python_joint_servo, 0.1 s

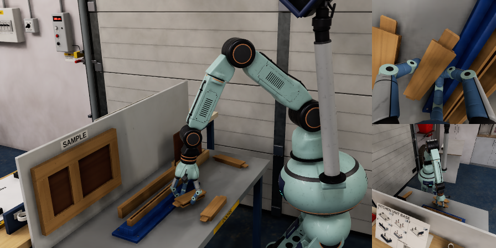R joints -22 34 112 -3 18 50, 432 194 49, 11 9 -99, 90 -44 6, 32, tips 0 -37 146, 6 17 139, -5 17 138. Torso joints 273. Base. Camera 135 1544 839, 19 -92 -33, -98 -19 -4
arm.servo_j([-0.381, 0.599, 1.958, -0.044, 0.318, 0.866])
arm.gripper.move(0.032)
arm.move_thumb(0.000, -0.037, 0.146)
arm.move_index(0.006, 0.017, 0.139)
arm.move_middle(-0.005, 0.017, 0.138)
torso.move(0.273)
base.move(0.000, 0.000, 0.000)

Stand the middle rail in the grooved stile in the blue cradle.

arm.servo_j([-0.373, 0.546, 2.038, 0.027, 0.186, 0.912])
arm.gripper.move(0.017)
arm.move_thumb(0.000, 0.001, 0.128)
arm.move_index(-0.009, -0.005, 0.124)
arm.move_middle(0.009, -0.005, 0.124)
